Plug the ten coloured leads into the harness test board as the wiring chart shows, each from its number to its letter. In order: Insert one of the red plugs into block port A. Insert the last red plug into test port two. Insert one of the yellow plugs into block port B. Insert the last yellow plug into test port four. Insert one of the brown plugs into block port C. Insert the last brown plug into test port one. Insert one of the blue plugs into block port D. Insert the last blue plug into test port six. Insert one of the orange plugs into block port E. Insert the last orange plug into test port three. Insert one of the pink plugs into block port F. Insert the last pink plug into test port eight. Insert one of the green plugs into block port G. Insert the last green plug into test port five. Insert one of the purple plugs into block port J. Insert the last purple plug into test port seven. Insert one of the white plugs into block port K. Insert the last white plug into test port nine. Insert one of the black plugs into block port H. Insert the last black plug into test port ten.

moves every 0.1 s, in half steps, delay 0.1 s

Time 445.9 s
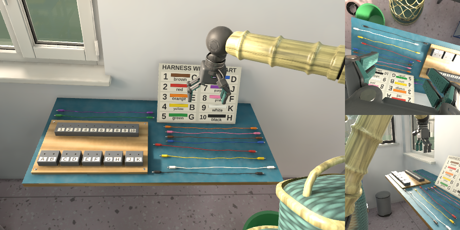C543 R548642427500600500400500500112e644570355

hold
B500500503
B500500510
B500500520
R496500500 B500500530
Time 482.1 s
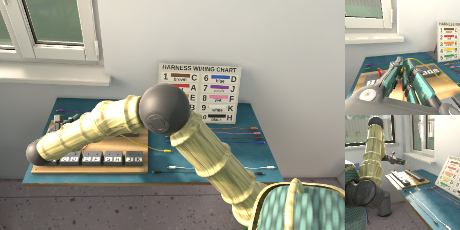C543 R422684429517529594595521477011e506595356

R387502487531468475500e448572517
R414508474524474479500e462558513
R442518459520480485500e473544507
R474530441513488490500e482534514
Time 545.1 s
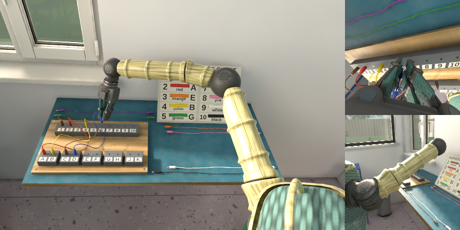C543 R444706461482592465589500455011e567634443

R501506497
R499508498
R499510498
R500512500
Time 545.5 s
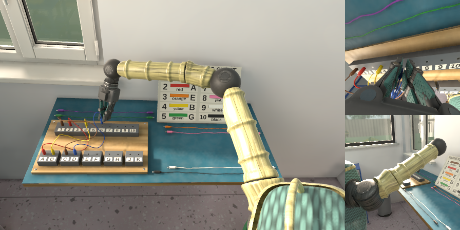C543 R444708461482592465589500455011e567634443

R502510499
R499508498
R499508498
R499508498
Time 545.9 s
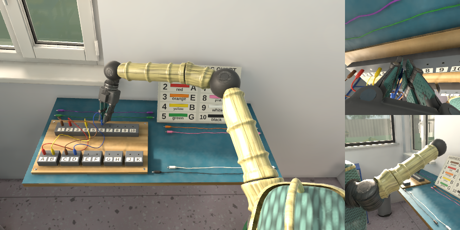C543 R444710461482592465589500455011e567635444

R502508499
R500510500
R499512498
R499514498
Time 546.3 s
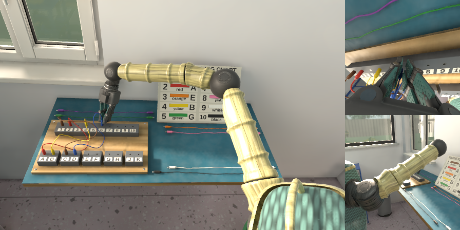C543 R444711461482592465589500455011e567635444

R499516498
R500518500
R500522500
R499524498
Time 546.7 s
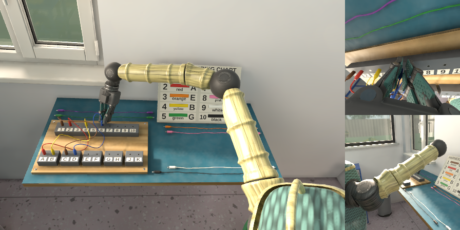C543 R444712461481591464589501455011e567636444

R499526498501500497500
R500502500
hold
R500494500502500499500
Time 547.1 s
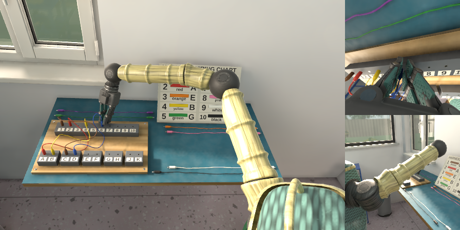C543 R444713461482592464589500455011e567636444

hold
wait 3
R502496499
hold
R502498499
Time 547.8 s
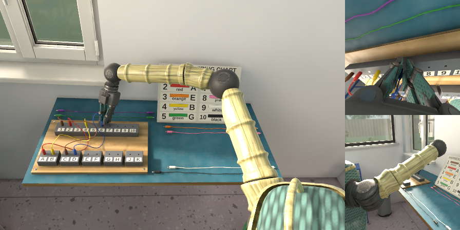C543 R444713461482592464589500455011e566636444

hold
hold
R500498500502498499510
R500498500502498499507
R501498497500500500500
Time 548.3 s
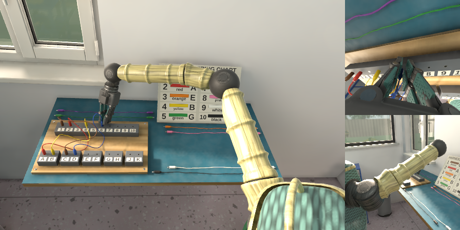C543 R444713461482592465590501456018e566636444

R501500497
R500498500
R501490502
R503478503
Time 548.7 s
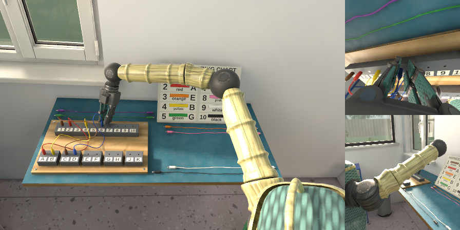C543 R444712462482592465590500455018e567636444

R509462505
R516448508499502498500
R530438510501504497500
R549438510503508497514
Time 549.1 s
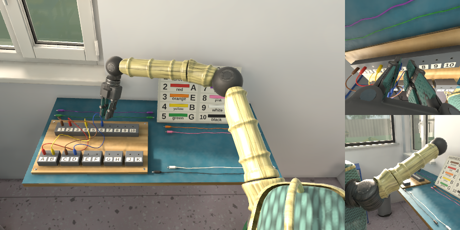C543 R447704463482592465589500454018e569633443

R572446512503514497500
R594460514503520492500e595472500
R611476513504528490500e610476499
R622490513507536486500e619478495
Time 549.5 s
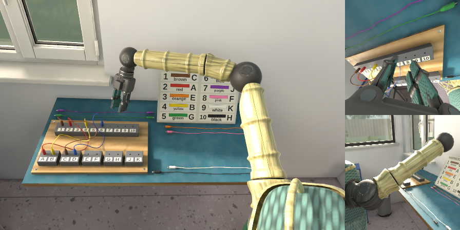C543 R464693466482594470583498444032e584626443

R626498512508542484500
R625508510510546483500
R619524506510548481500
R614538504510548481500e589494481
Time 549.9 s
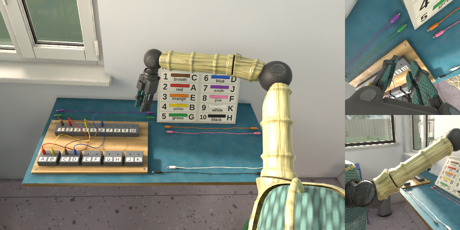C543 R491694469484597482560496420032e610621441

R608552506510548481500e578502484
R599562505510548481500e563504485
R586568504510544481500e547502488
R570566502508538484500
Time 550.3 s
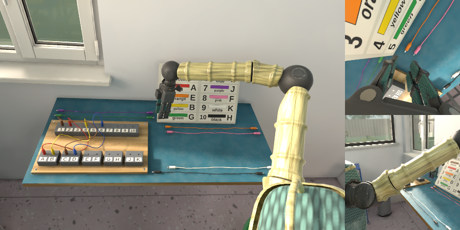C543 R513706471491599494528496404032e628622438

R554556500506530489500
R539542499505520491500
R522528500502512495500
R508518499
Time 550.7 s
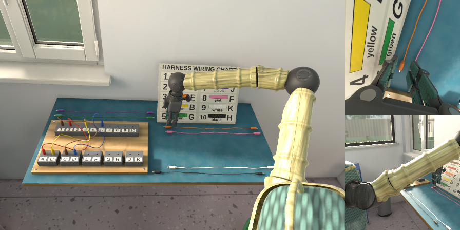C543 R524717471498600499508499400032e634622436

hold
hold
hold
hold
R499506498501500497486
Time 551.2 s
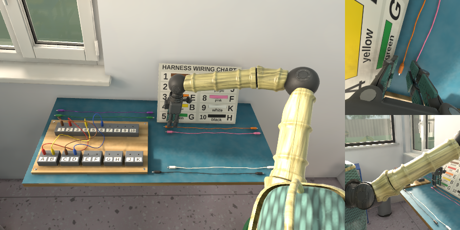C543 R524718471498600499507499400032e634622436

R499514498
R497520499501500497500e490504506
R497524499e490506508
R499522498e491506506
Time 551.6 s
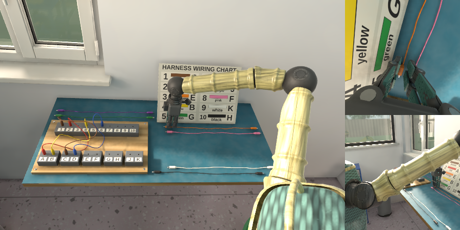C543 R524722471500600500507500400018e632622437

R499516498502500499500e495504504
hold
hold
hold
